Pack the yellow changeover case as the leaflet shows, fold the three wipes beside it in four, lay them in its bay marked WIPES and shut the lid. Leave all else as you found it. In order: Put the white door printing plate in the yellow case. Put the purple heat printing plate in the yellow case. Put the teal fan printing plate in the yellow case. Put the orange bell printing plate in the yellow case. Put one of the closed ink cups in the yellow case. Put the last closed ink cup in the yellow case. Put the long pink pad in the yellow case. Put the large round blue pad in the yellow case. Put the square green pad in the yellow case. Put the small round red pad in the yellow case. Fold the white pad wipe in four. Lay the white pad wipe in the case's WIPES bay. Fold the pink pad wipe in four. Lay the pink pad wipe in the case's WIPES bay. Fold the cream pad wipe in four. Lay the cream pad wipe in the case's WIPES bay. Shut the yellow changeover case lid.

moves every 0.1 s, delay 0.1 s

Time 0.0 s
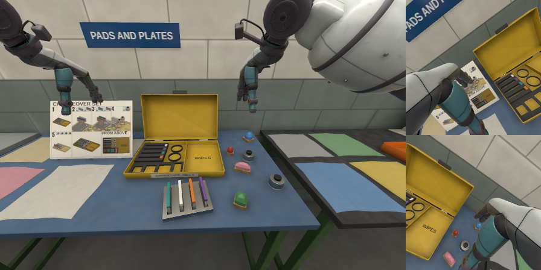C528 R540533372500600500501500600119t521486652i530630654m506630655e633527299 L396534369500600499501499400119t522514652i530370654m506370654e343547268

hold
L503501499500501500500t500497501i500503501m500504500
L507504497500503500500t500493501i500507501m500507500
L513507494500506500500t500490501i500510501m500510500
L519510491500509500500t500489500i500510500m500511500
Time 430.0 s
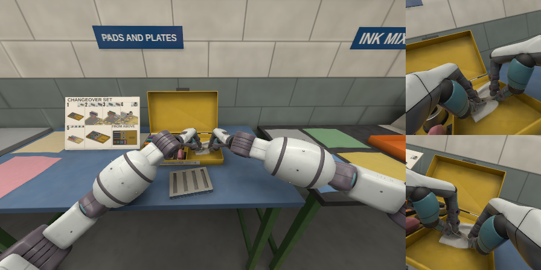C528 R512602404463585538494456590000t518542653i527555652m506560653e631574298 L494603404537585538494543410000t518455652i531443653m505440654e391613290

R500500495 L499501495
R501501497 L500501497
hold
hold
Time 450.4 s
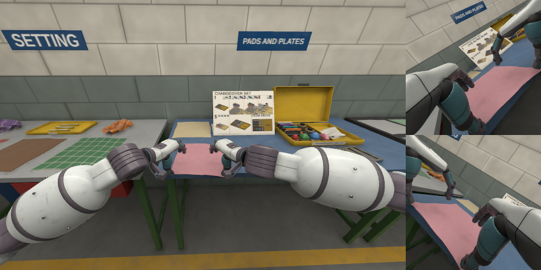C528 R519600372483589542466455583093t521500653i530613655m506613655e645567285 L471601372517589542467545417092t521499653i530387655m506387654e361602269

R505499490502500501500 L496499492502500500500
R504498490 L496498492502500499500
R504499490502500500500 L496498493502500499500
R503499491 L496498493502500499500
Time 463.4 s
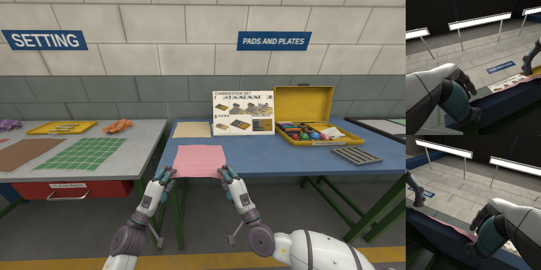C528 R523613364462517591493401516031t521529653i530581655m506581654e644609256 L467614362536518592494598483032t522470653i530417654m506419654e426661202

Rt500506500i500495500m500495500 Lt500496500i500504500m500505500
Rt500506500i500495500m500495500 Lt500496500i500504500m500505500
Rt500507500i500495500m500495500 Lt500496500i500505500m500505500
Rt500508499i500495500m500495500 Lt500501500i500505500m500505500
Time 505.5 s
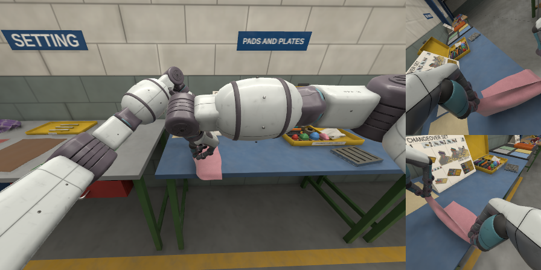C528 R496583364467589532591520537000t517551652i528560654m505563656e599522320 L495575418500600503401500488000t518454652i530446652m507441654e420560326

hold
R501501499 L502500501
R502503499499500501500 L504502501500500501500
R504505499499500502500 L507504501500501503500
R507506499499500503500 L510506501500501504500
R510508499498499503500 L514508501500500505500
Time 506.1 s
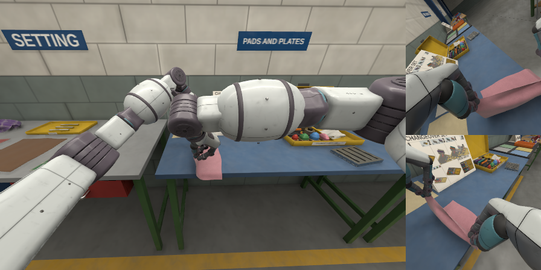C528 R497584364465588532590522537000t517551652i528560654m505563656e600523319 L497576418497600503401497489000t518454652i530446652m507441654e422560326

R511510499498499504500e518507493 L516510501500500506500
R512510499498500504500e517507493 L518511500500501507500
R512510499498500504500e518508492 L518511500500501507500e518493504
R512511499498500504500e519510492 L518513501500501507500
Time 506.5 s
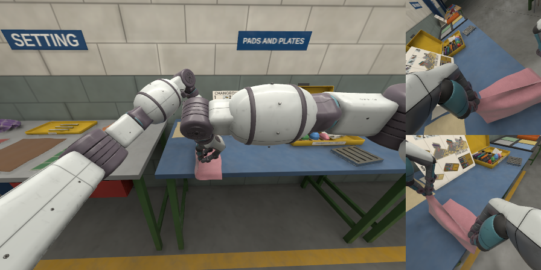C528 R502587364461587530589528536000t517551652i528560654m505563656e607525317 L503580418488599502401489490000t518454652i530446652m507441654e428558328

R512510500498500504500e517509492 L518510502500501506500
R512513499498500504500e517511492 L517515501499500507500
R512512499498500504500e518511491 L516514501500500507500
R511512499498499504500e516509491 L515515501500501507500
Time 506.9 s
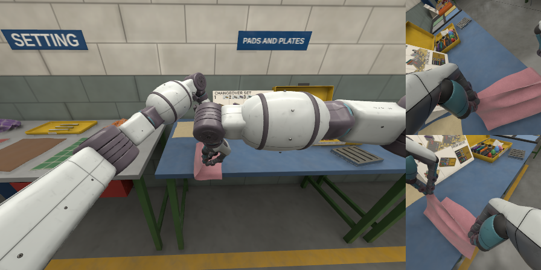C528 R507593364455585528587534535000t517551652i528560654m505563656e615531313 L510587418477597501403478491000t518454652i530446652m507441654e438556329

R511512499498499504500 L514516501500501507500
R510513498498500504500 L514518500500500507500
R511513499498500504500 L514517501500500507500
R510513499498500504500 L514517501500501506500
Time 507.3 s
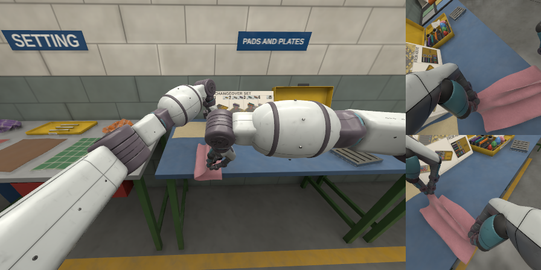C528 R511597364451583526585539535000t517551652i528560654m505563656e620534310 L514593418469595500405469491000t518454652i530446652m507441654e445556330

R511512499499500503500 L514517501500501507500
R510512499499499503500 L513517500500501507500
R510512499498500503500 L513516500500501506500
R508510499498500503500 L511515501500500506500
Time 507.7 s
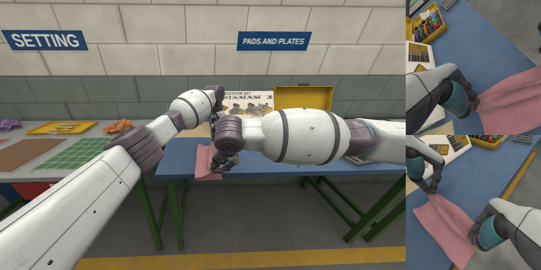C528 R515603364447581524583544534000t517551652i528560654m505563656e627540306 L520601418459591500409459493000t518454652i530446652m507441654e457555329

R506508499499500503500 L509511501500500505500e518493499
R505506499 L506507501e509492500
R503504499 L504504501501501501500e504494500
hold
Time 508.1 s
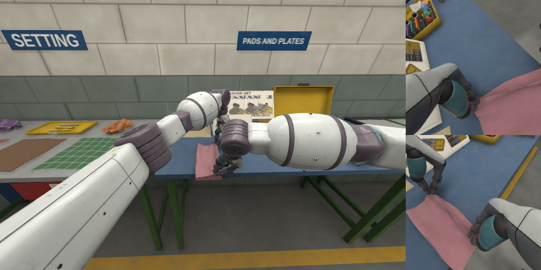C528 R517605364445580524582546534000t517551652i528560654m505563656e629541304 L523604418455589499411455493000t517454652i530446652m507441654e462553329

L500500501
L500501501500500500500
L500500501
hold
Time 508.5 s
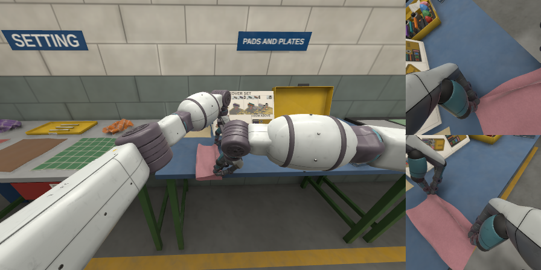C528 R518606364445580524582546534000t517551652i528560654m505563656e630542304 L523605418455589500411455493000t517454652i530446652m507441654e462553329

Rt508523491 Lt506478492i499510495
Rt507514494i501491496m501496496 Lt505487495i500499500m500499498
Rt505495500i501509500m500512500 Lt504503500i501484503m499484501
Rt504482502i501518501m500517499 Lt504515502i501474503m499479501
Rt504480502i501523500 Lt504518502i500475502m500483500
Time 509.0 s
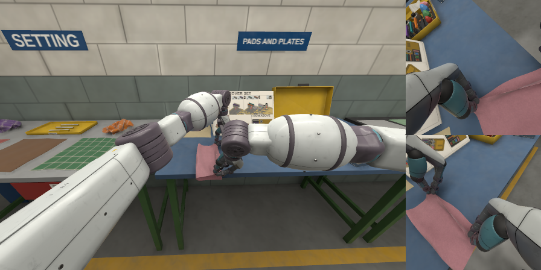C528 R518606364445580523582546534000t518549651i529564654m506569655e630542304 L523605419455589500411455493000t518453651i530439653m506432654e463553329

Rt503484501i501518500m500512499 Lt502513501i500484500m500487500
Rt501495500i501508500m500506500 Lt501504500i500492500
hold
Ri500499500
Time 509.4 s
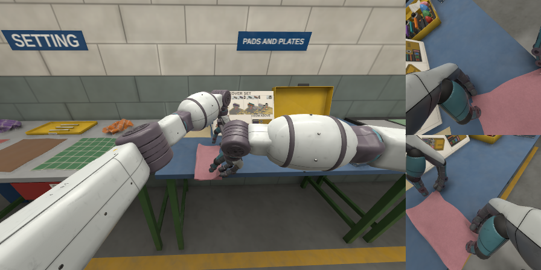C528 R518606364445580523582546534032t522532653i530584654m506583654e630542304 L523605419455589500411455493032t522469653i530417654m506416654e463553329

Ri500499500
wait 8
R501500500 L501500500
R504500500 L502500500e500494501
R506500500e505497496 L503500500e501492501
R508500500 L504499500e503493500
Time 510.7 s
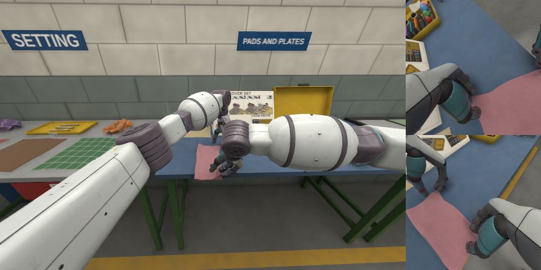C528 R519605364445580523582546534031t522532653i530583654m506583655e631541303 L523605419455589500411455493033t522469653i530416655m506415654e463550329

R509500501 L505499499e504494500
R509501501 L505499500e504496499
R509501501 L505499500e505495500
R509500500500499500500 L505499500e504494500
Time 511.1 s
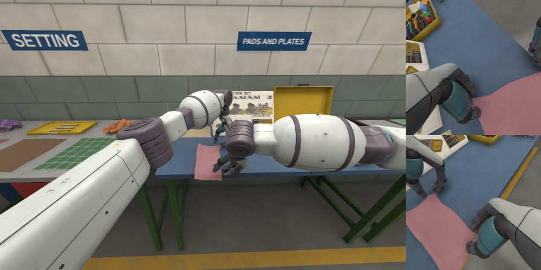C528 R522606364445580523582546534031t522532653i530583654m506583655e634541300 L525605419455589500411455493033t522469653i530416655m506415654e465548329

R510499500 L505497500e503494499
R510497500500498498500 L505496499500499498500e499495500
R509495500501496497500 L504492499500498497500e495493501
R509493499502495495500 L502490499501498496500
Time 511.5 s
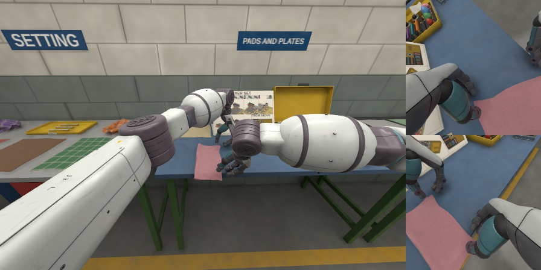C528 R526605364445581522582546535031t522532653i530583654m506583655e636541298 L527603418456590500411456493033t522469653i530416655m506415654e465546329

R509492499502493494500 L501489498501498495500
R507490500503491493500 L499487496501497494500
R505491499503490492500 L495487496501495493500
R502490498504488491500 L492487495501494492500
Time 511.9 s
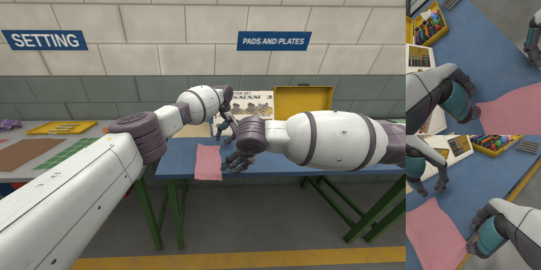C528 R530602364450584520581538545031t522532653i530583654m506583655e638538296 L528599417461592500408462489033t522469653i530416655m506415654e458545330

R500490498504487490500 L489487494501494491500
R499491498504487490500e498489501 L487486493501494491500
R498491498505487490500e500489500 L487486494501493491500
R498490498505486490500e501490499 L487487494501493491500
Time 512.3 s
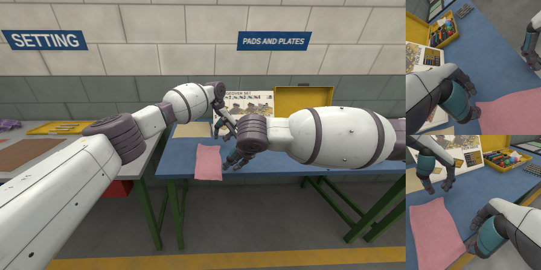C528 R531598363459590516576524561031t522532653i530583654m506583655e638534296 L525593415473596499406473480033t522469653i530416655m506415654e442547330

R499491497505486490500e499490499 L487487493501493492500
R499491498505486491500e501490498 L486487493501493492500e466508494
R499491498505486491500 L487486493501493491500e468511494
R499492497505486490500 L486490493500493491500
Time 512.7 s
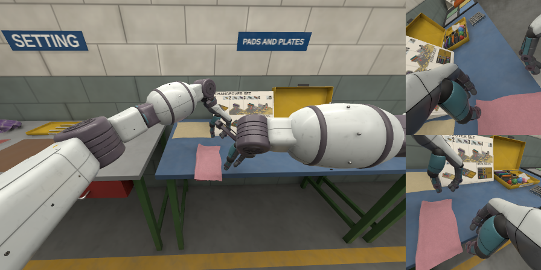C528 R530594362470594516561507579031t522532653i530583654m506583655e638529295 L519587412486599499406486468033t522469653i530416655m506415654e423551328

R499489498505487491500 L487487494501493492500
R499492497504488492500 L489490494501494493500
R499494498503491494500 L492492495500495494500
R500497499502494496500 L495494497500497496500
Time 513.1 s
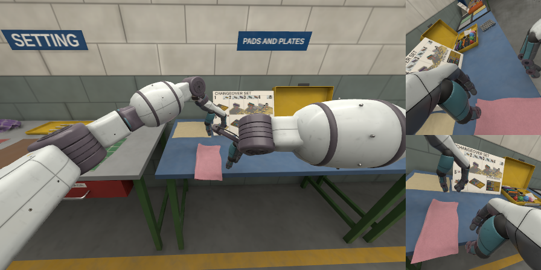C528 R530591361478596517547495588031t522532653i530583654m506583655e639527294 L515582409496600500408496460033t522469653i530416655m506415654e415553325

R500498500501496497500 L496498499500498498500
L499500500
R500500500 L500500500
hold
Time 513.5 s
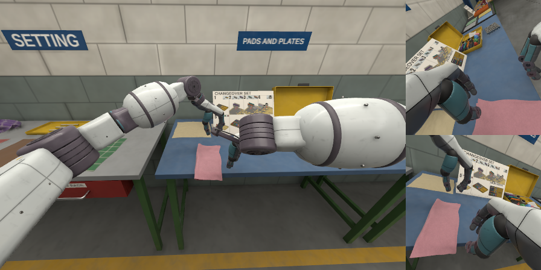C528 R530589361482597518541491591031t522532653i530583654m506583655e639526294 L513581408500600500410500457033t522469653i530416655m506415654e411554324

hold
hold
Le504512500
Le510524500
Le514530500
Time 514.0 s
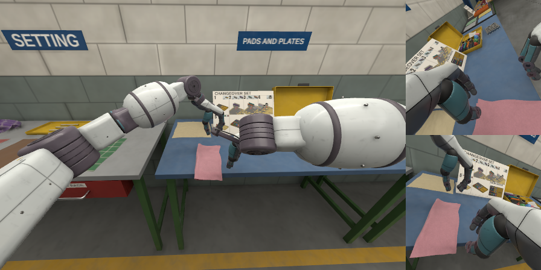C528 R530589361482597518541491591031t522532653i530583654m506583655e639526294 L513580408500600500410500457033t522469653i530416655m506415654e413558324

Le515528500
Le518528500
Le519527499
Le521526498
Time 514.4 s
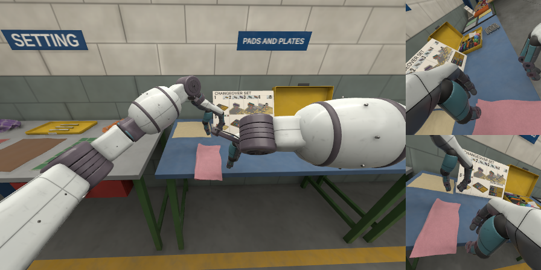C528 R530589361482597518541491591031t522532653i530583654m506583655e639526294 L513581408500600500410500457033t522469653i530416655m506415654e420570324

Le523526498
Le524524498
Rt500499500i500501500m500501500 Le525523497
R500500500501500500500t500496500i500504500m500504500 L499500499501500500500t500504500i500496500m500497500e518517497
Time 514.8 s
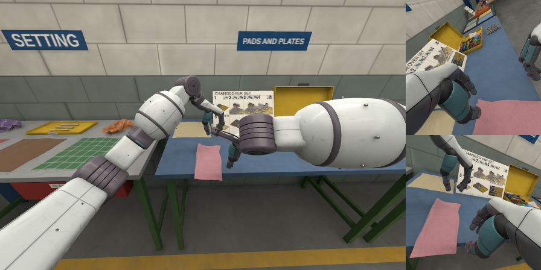C528 R530589361482597517541491591031t522532653i530583654m506583655e639526294 L513581408501600500410500457033t522469653i530416655m506415654e430581323

R500500499502499500500t500493500i500508500m500508500 L498500497501499500500t500507500i500493500m500493500e505512496
R499501498503497499500t500490500i500510500m500510500 L495501493503497498500t500510500i500490500m500490500
R499502498505494498500t500489500i500511500m500511500 L491503488504496496500t500511500i500489500m500489500
R499503498507492498500t500488500i500511500m500511500e507502493 L487504483505495495500t500512500i500489500m500489500
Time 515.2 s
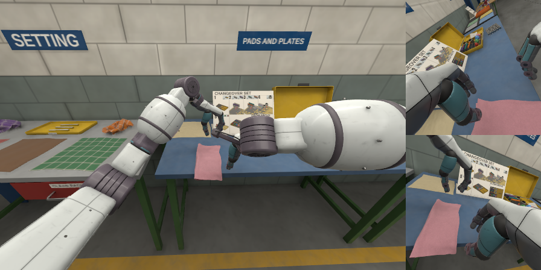C528 R530590360482596520539489591044t522526653i530591654m505591655e639526293 L513581407502600502411503455045t522475653i530409655m506409654e430586321

R499503497508491498500i500508500m500508500 L485505480506493493500t500510500i500490500m500490500
R498503495509490497500 L485506477507492492500
R499504496510490497500 L484506476507492492500
R499504496511489497500t500499500 L483506476507492492500
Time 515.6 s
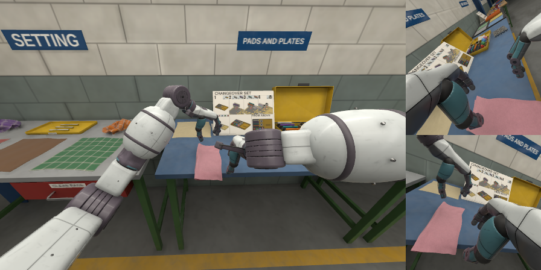C528 R530591359483594530525475594067t522514653i530602654m505602655e643529289 L506583398512598513417518446071t522487653i530396655m506396654e416602310

R500504497511489497500 L483507476508492491500
R499504496511489497500e512509487 L483508475508492491500e486521479
R499505496510489498500e511509487 L483507475507492491500e480533464
R499505496510489498500 L483507475508492491500
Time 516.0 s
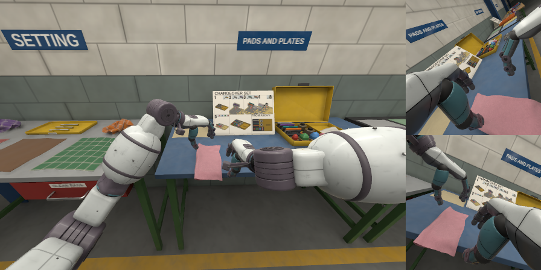C528 R529592359482590540510461592068t521514653i530602654m505602655e647532286 L501585390520595525426532440072t522488653i530396655m506396654e409613300

R500505496510489497500 L483508475508492492500
R500505496510489497500 L484508476507492492500
R499504497510489498500 L484508476507492491500
R500505497511489498500 L484508475508492491500
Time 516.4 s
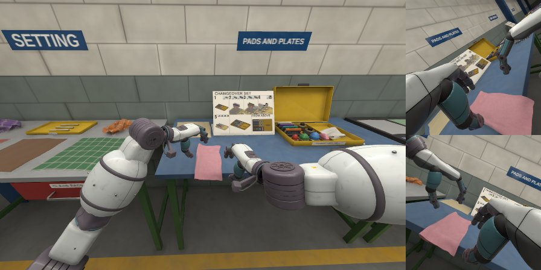C528 R529594357478583551492446584068t521514653i530602654m505602655e653539279 L493588378529587540441549437072t522488653i530396655m506396654e401630278

R500505496511489497500e510510485 L484508476508492492500
R500505496510490497500 L485508477508492492500
R499505497510490498500 L486509477508492492500
R499507497510491499500 L489510479508492492500
